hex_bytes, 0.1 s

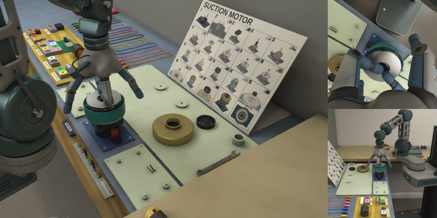R -156 443 655, 0 100 0, -38 0 93, 3, tips 0 -10 126, 97 0 155, 0 12 126, -99 0 156. Base. Camera 1349, 1 58 81, 100 -1 0

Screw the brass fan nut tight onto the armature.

800800800800800800FFF800800800800800800800800800800800800800800800
